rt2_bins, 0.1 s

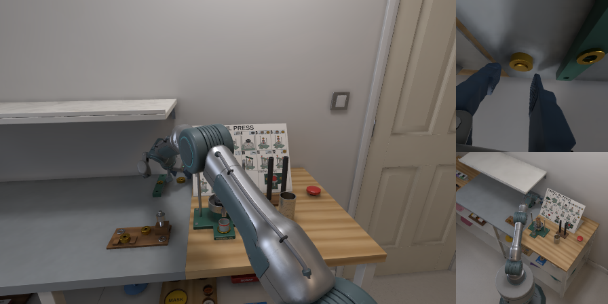R 847 323 41, 71 -8 -70, 25 96 14, 55. Base. Camera -180 167 515, 93 -8 -35, -9 -100 -1

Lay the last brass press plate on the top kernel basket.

0 128 128 124 128 128 128 98 128 128 128
